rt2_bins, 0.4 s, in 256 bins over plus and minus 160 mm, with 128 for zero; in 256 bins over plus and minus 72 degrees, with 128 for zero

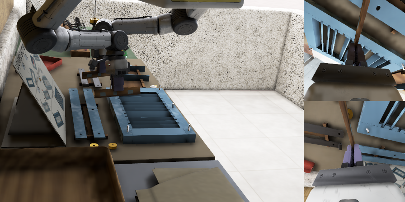R 478 40 910, 0 0 -100, -100 -8 0, 5. L 255 83 910, -28 3 -96, 95 -9 -29, 5. Base. Camera -988 775 1412, 77 -53 -36, -53 -84 9

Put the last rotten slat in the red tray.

0 128 128 128 128 128 128 254 141 178 128 127 104 142 255 128 128 128
